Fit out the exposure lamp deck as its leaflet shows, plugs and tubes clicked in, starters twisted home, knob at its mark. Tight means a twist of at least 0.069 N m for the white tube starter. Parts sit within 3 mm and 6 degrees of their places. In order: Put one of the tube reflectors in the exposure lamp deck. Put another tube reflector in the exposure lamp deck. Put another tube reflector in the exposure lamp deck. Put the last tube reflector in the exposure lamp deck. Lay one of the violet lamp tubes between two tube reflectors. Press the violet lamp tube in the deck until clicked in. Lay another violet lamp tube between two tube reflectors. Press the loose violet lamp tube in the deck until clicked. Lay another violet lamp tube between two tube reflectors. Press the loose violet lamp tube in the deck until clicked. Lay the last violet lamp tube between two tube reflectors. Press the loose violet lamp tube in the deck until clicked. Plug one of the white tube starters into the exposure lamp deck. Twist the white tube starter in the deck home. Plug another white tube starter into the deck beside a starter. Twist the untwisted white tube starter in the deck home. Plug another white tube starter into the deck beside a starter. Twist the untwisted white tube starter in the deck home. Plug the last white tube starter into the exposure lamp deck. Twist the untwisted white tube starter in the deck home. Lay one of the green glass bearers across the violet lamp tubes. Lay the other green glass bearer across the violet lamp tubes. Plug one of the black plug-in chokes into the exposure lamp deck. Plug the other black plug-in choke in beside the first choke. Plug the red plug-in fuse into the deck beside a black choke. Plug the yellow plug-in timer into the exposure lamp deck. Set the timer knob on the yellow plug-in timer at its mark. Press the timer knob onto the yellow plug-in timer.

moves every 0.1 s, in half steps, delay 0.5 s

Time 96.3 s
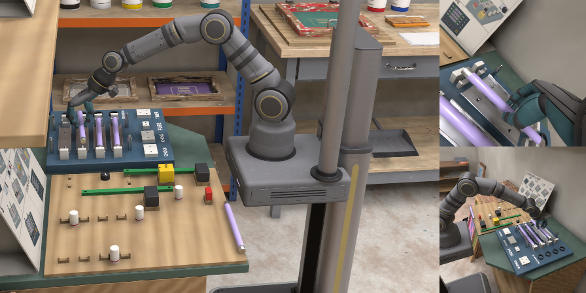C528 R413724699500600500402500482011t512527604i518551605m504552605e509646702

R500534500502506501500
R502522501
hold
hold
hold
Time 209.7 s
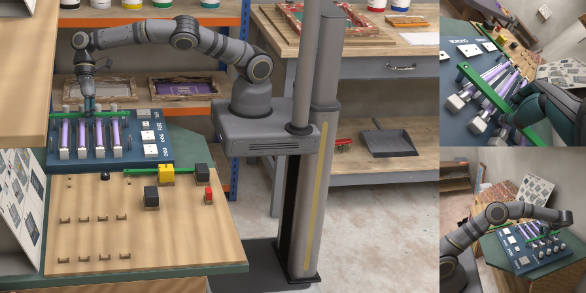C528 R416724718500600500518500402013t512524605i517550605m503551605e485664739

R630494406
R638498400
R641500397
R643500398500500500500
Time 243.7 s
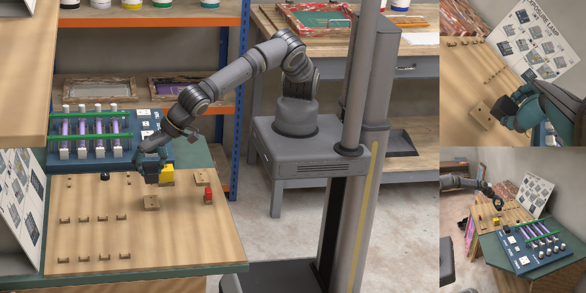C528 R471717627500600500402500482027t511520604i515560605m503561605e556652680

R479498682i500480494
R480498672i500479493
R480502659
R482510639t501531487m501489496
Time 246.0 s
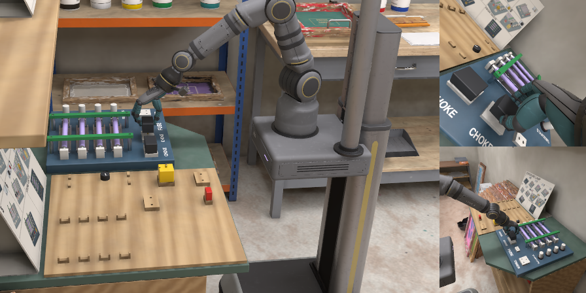C528 R461723705500600500402500482027t513520604i517560605m503560605e552633718

hold
hold
hold
R499514502
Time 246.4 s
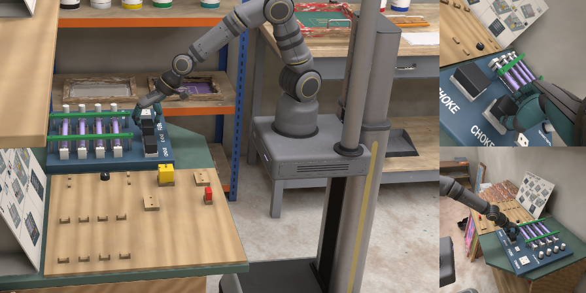C528 R461726705499600503402500479027t512520604i517560605m503561605e550633718

R499524502
R499534502
R500538500
R500536500
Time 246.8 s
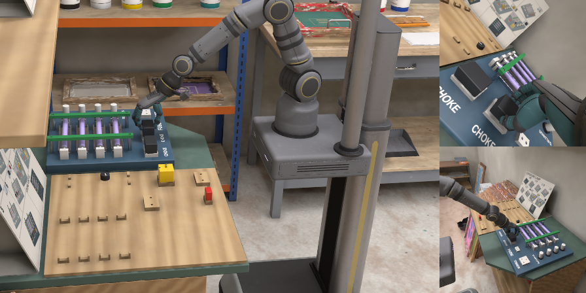C528 R462726705499600503402500479027t512520604i517560605m503561605e550633718

R500526500t504534486
R500518500t505536483i500476491m501488496
R500508500t505539481i500474490m501487496
Rt505540480i499473490m501486496
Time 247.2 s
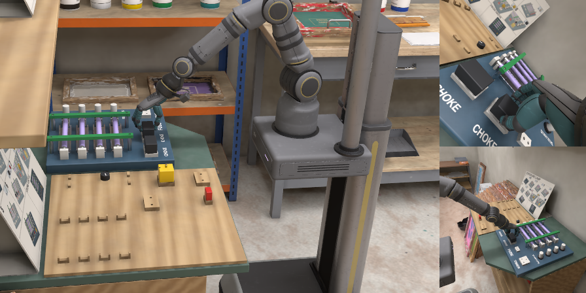C528 R461728705498600502402499479027t513520604i517560605m503560605e548634719

R501508498t504541479i498473489m500486495
hold
Rt505539481i503474490
hold
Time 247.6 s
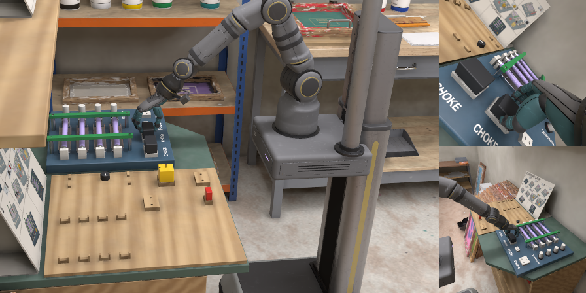C528 R461728706498600503402499479027t514520604i519560605m503560604e548634719

Rt506538482i503475491m502487496
R499506502t505537483
R500498500
R501494498t503536484i497477492m500488496
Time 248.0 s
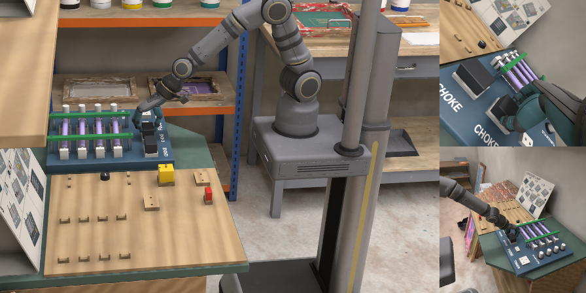C528 R462728705499600503402499478027t512520604i514560605m502560605e549634718

R501492498t502535485i497478492
R501492498t502534485m500489496
R500492500t503533486
hold
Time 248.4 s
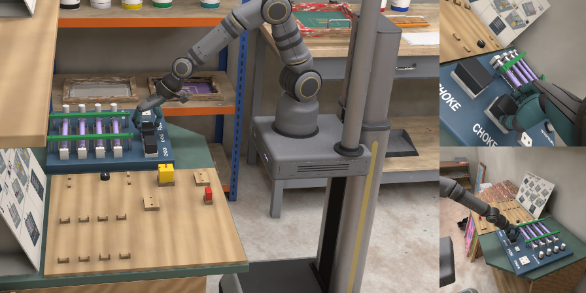C528 R461728706499600503402499479027t514520604i520560605m504560605e549634719

hold
R500494500t501526491i499483495m500492497
R500492500t500509498i500494499m500497499
R501470498t500499500i500501500m500501500
R502446488t500499500i500501500m500501500
R507440450t500499500i500502500m500502500
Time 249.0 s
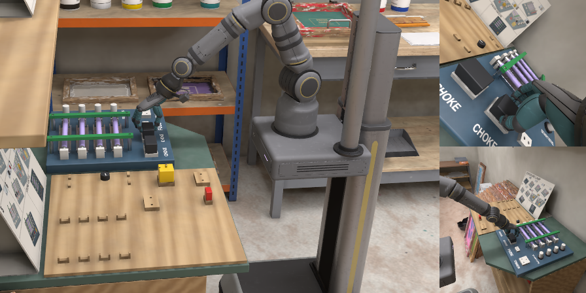C528 R461728706499600503402500479027t513520604i518560605m503560605e549634718

R514456408t500498500i500502500m500503500
R526478368t500494500i500505500m500505500e531504434
R537490346498502499500t500495500i500503500m500502500
R553496336498504499500t500497500i500501500
R565498336
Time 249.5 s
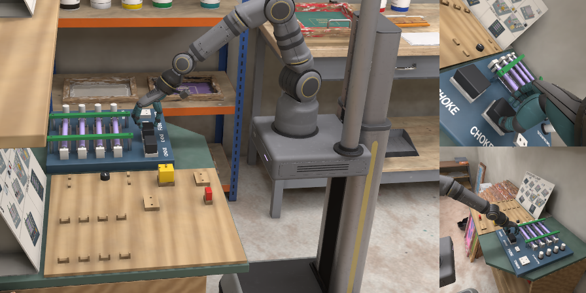C528 R462723704499600503402499479031t513518604i518561605m503561605e551633718

R579498338
R590498344498502499500t500501500
R598498352
R603500364498504499500
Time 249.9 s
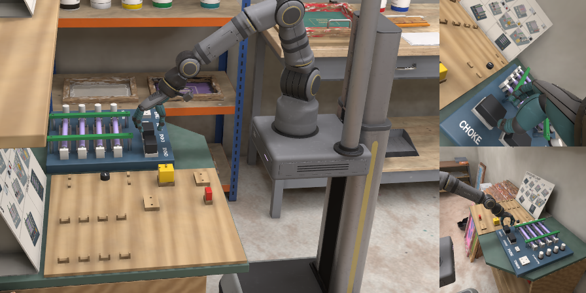C528 R466719684499600502402500479039t513513604i518565605m503565605e556633710

R604500381
R601500397498502499500
R596498412
R589500427498502499500
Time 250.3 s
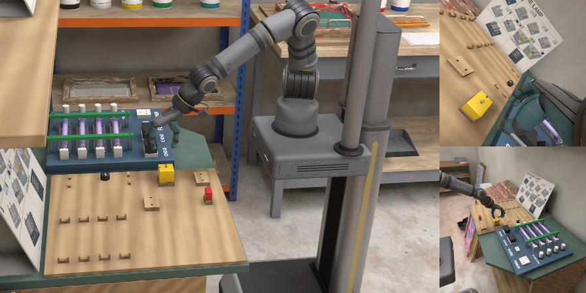C528 R480719655500600502402500481039t513513604i518565605m503565605e568637695

R576508444
R560518460
R539528476498500499500
R521532488e515518484
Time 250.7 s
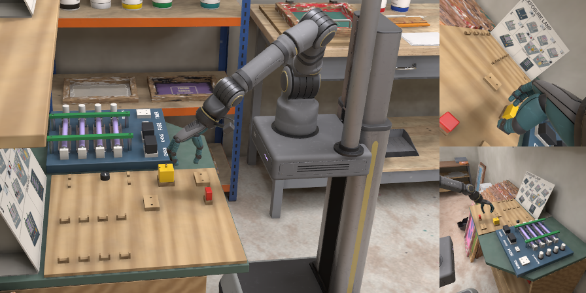C528 R497719637500600501402500482038t513514604i518565605m503565605e578640689

R505524497e508514488
R500514500
hold
hold
